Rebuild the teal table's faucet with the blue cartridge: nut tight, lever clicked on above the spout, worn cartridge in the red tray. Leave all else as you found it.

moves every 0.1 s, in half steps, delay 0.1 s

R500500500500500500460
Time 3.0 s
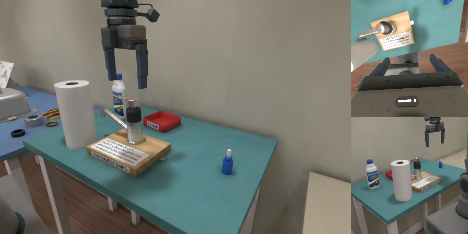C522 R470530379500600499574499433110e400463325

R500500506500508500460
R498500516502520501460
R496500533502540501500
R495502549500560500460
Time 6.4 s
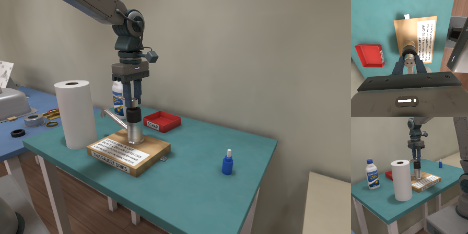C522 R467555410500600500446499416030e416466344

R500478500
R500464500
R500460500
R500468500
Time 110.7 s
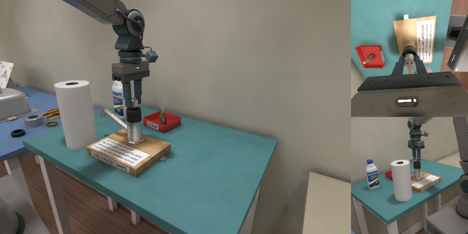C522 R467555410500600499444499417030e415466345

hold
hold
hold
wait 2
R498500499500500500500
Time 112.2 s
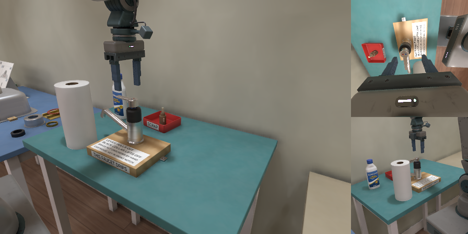C522 R463537404500600500443500418066e408464336

R489474483
R496492494
hold
hold
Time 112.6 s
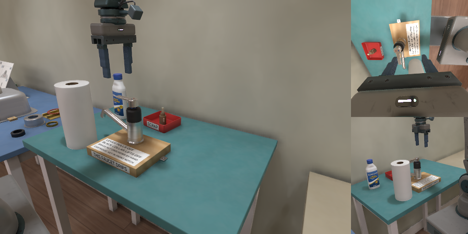C522 R460529399500600500443500418066e404463331

hold
hold
hold
hold
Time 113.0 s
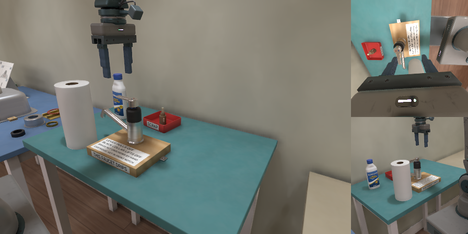C522 R460529399500600500443500418066e404463331

hold
hold
hold
hold
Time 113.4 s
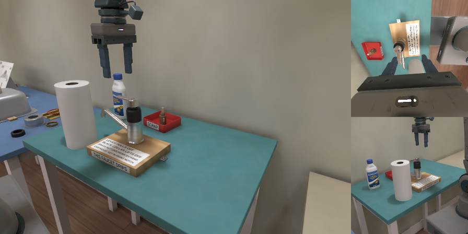C522 R460529399500600500443500418066e404463331

hold
hold
hold
hold
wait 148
done
